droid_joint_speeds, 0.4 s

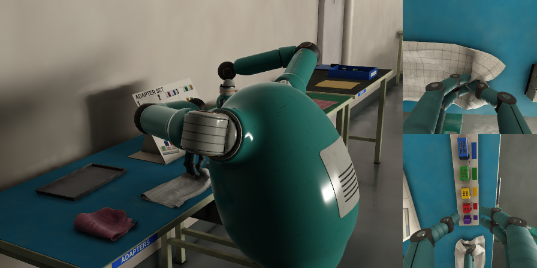R joints 81 114 -64 122 105 -77 -151, 366 -423 935, 0 0 -100, -100 -1 0, 36, tips 0 -27 145, 12 26 147, -12 26 147. L joints 111 0 -79 68 -93 86 -1, 377 -206 834, 0 4 -100, -5 -100 -4, 0, tips 0 5 142, 12 -6 144, -12 -7 144. Torso joints 425. Base. Camera -561 1276 1481, 50 -82 -28, -85 -52 -2

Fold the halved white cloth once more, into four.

[0.00, 0.00, 0.00, 0.00, 0.00, 0.00, 0.00, 0.72, 0.000, 0.000, 0.000, 0.000, 0.000, 0.000, 0.000, 0.000, 0.000, -0.03, -0.04, -0.03, -0.05, -0.02, -0.04, -0.02, 1.00, 0.000, 0.000, 0.000, 0.000, 0.000, 0.000, 0.000, 0.000, 0.000, 0.000, 0.000, 0.000, 0.000]
